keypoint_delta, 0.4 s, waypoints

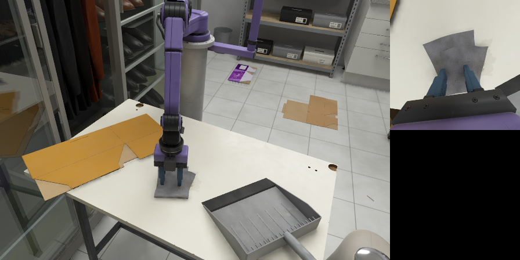R -39 663 663, 0 100 0, 100 0 -4, 42. Camera 677, 3 58 82, 100 -5 0

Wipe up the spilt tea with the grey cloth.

R539502519496500500505500500
